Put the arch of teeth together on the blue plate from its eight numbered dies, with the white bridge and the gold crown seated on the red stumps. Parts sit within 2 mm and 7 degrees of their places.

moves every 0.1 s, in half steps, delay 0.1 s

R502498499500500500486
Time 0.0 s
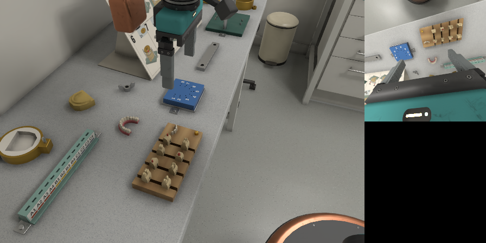C544 R501582373500600500465500406110

R500500496500506500500
R501506491501516502486
R502514482501534502500
R502522473502552504486
R503532463502570504500
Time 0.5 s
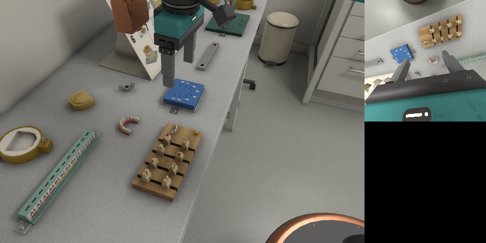C544 R501584371500600500455500411073

R503538457502586503486
R503544453502596503500
R503544451506602503486
R504546450506602502500
R504546449506602501486
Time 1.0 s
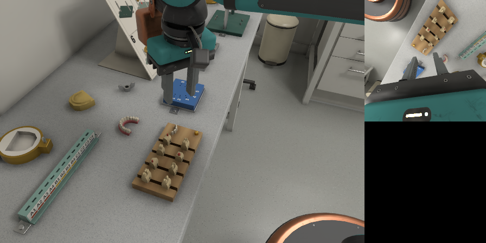C544 R502592362499600504410500457040

R504546450506602502500
R505544452506600501500
R505552458504586500500
R504562470502562500500
R503568483502536500500
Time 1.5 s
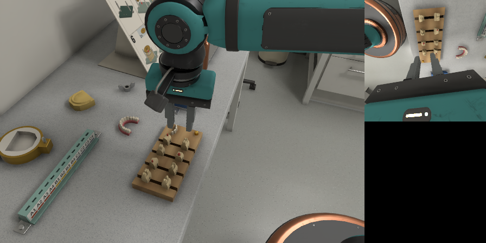C544 R502603352502600508403500526026

R502562493
R503542497
hold
hold
hold
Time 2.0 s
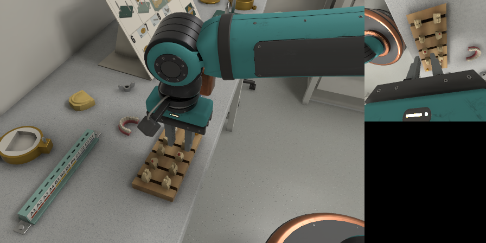C544 R502614351503600508407500536026

hold
hold
hold
R502496499
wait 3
R502502499500502500500
R502508499
R502522499
R502534499
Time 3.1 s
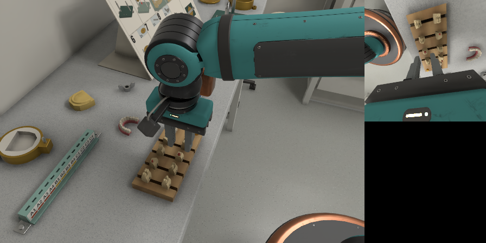C544 R502614351503600508407500537026

R502544499
R502546499
R502536499
R502524499
hold
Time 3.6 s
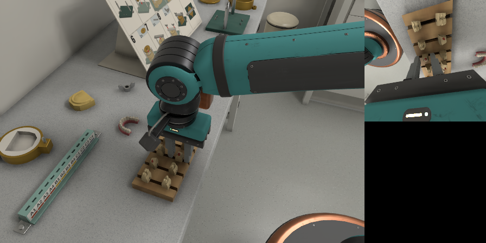C544 R502623351503600508407500537026

hold
hold
R502498499500500500484
hold
hold
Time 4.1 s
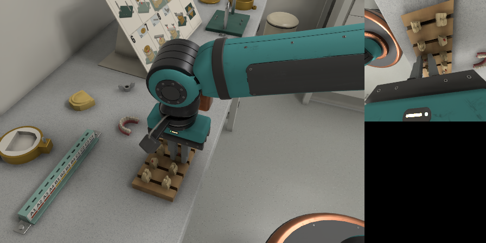C544 R502624351503600508407500537014

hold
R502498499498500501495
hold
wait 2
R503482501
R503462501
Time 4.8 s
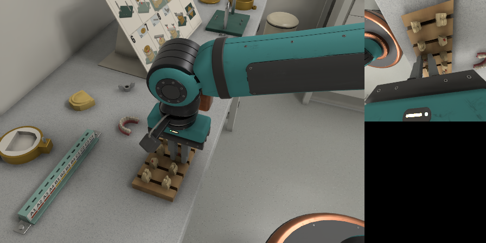C544 R502624350503600508407500537014

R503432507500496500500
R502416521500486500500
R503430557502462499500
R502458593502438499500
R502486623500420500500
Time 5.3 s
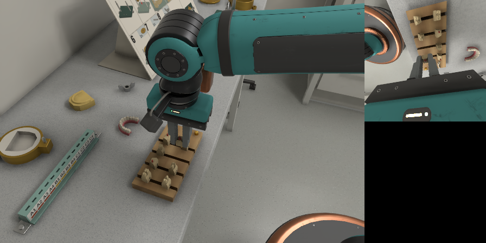C544 R503612354502600508404500529015

R504498632500414500500
R504500634502412502500
R505500634502412502500
R506498633502412502500
R505498634502412501500
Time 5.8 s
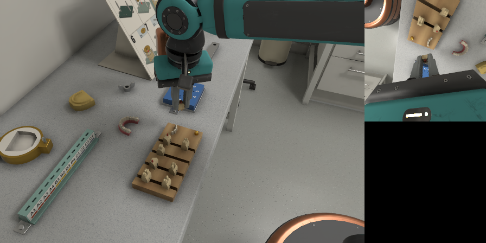C544 R503610380497600507405500469014

R505498633502410501500
R503500631502412501500
R505512617502420501500
R503524596501434501500
R503536559502458499500
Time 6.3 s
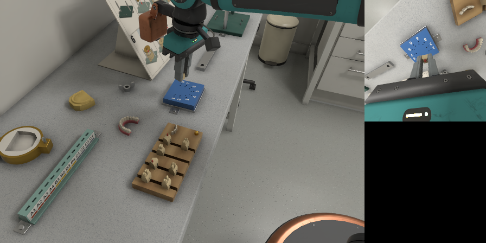C544 R503611408493600504443499418014

R501540527502480499500
R503530505
hold
R501502497
hold
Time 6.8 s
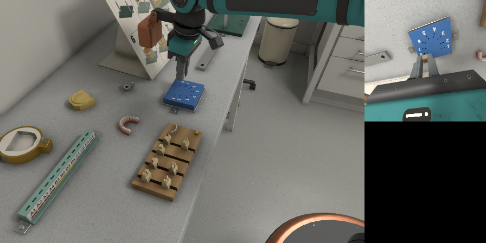C544 R504618416493600503459500409014

hold
hold
hold
R502496495
hold
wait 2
